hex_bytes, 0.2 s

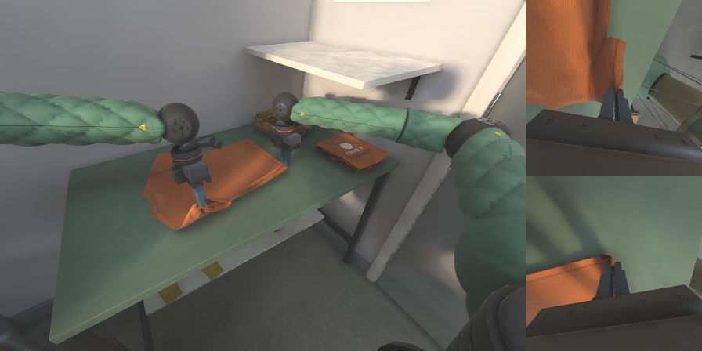R 85 468 670, 7 99 -10, 58 -12 -80, 4. L -163 411 412, 10 98 -15, 58 -18 -80, 4. Base. Head -21 38. Camera 510, 0 62 78, 100 0 0

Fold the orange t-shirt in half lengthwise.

8057CD7BC7B7804800F0E80176173377E801802F16800800800800800
